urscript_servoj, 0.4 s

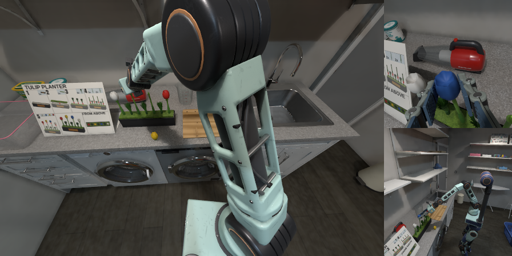R joints -43 27 2 99 26 -2 154, 551 511 268, 59 58 -56, 70 -72 0, 35. Torso joints 430. Base. Camera -4 141 652, 64 6 -77, 9 -100 0
servoj([-0.7468, 0.4707, 0.0375, 1.7219, 0.4545, -0.0314, 2.6803])
rq_move(191)
set_torso([0.430])
set_base([0.000, 0.000, 0.0000])

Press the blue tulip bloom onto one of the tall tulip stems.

servoj([-0.7783, 0.4583, -0.0024, 1.7101, 0.4657, -0.0023, 2.6789])
rq_move(206)
set_base([0.000, 0.000, -0.0001])
